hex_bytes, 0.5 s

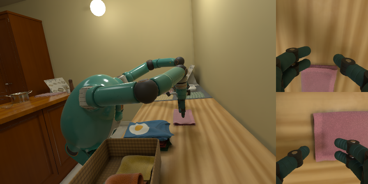R 217 299 808, 2 99 11, 20 -11 97, 40, tips 0 -29 146, 12 28 147, -12 28 147. L 305 256 1125, -1 100 0, 97 1 -23, 36, tips 0 27 145, 12 -26 147, -12 -26 147. Base. Camera 1156, -2 18 98, 99 12 0

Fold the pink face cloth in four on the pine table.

8077F38B780B7F1823AE38008008008008008008008008008057FF7FE800800800B5B800800800800800800800800800800800800
